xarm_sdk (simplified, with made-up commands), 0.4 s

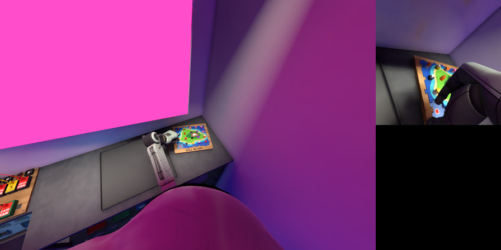R 580 200 76, 3 -11 -99, 91 -40 7, 15, tips 20 32 149, 21 80 150, 8 52 89, -13 48 79. Base. Head 9 50. Camera 106 12 868, 64 10 -76, 15 -99 0
arm.set_servo_cartesian([580.0, 199.9, 76.3, 175.9, 5.3, 65.7])
arm.set_gripper_position(113)
arm.move_thumb(19.5, 31.8, 148.7)
arm.move_index(20.6, 80.2, 149.9)
arm.move_middle(8.1, 52.2, 88.9)
arm.move_ring(-13.3, 48.5, 79.4)
base.move(0.0, 0.0, 0.0)
head.move(8.6, 49.7)

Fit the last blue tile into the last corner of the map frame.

arm.set_servo_cartesian([501.0, 237.7, 67.3, 177.9, -10.2, 43.1])
arm.set_gripper_position(111)
arm.move_thumb(19.7, 31.8, 148.7)
arm.move_index(20.3, 80.2, 149.7)
arm.move_middle(8.1, 52.3, 89.3)
arm.move_ring(-13.3, 48.5, 79.5)
